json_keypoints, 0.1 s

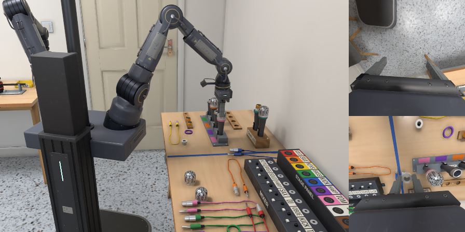R 239 -564 193, 0 0 -100, 94 33 0, 29. L 337 427 288, 0 0 -100, 0 100 0, 110. Base. Camera -1109 -692 734, 89 23 -38, 25 -97 0
{"right": {"points": [240.0, -564.2, 313.2, 216.4, -572.3, 193.3, 262.5, -556.3, 193.1]}, "left": {"points": [337.4, 427.0, 407.6, 337.2, 492.0, 287.6, 337.2, 362.0, 287.6]}, "base": [0.0, 0.0, 0.000]}

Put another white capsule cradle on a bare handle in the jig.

{"right": {"points": [291.8, -555.1, 333.2, 273.9, -561.1, 213.3, 309.3, -548.8, 213.2]}, "left": {"points": [337.6, 427.3, 407.5, 337.4, 492.1, 287.4, 337.4, 362.1, 287.6]}, "base": [0.2, 0.1, 0.000]}
